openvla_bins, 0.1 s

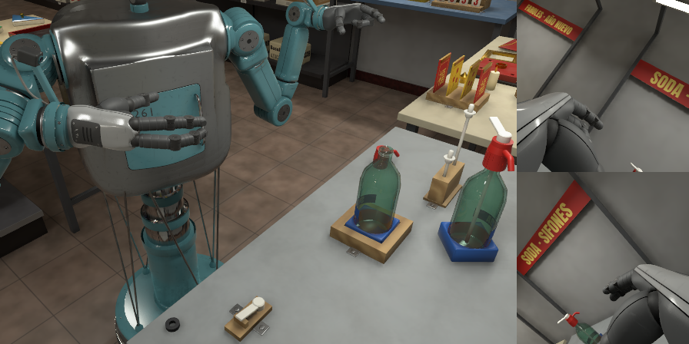R -121 -87 605, 73 -30 61, 67 44 -59, 96, tips 15 -12 123, 21 106 124, 4 106 125. L 257 -363 1052, 19 62 -76, -96 27 -2, 61, tips 15 7 124, 16 -95 125, 6 -44 74. Base. Camera 690, -1 -83 -56

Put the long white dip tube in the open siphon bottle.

128 128 128 128 128 128 255 128 128 128 128 128 128 128 128 128 138 131 128 135 123 131 121 128 124 128 128 132 128 128 128 128 128 128 128
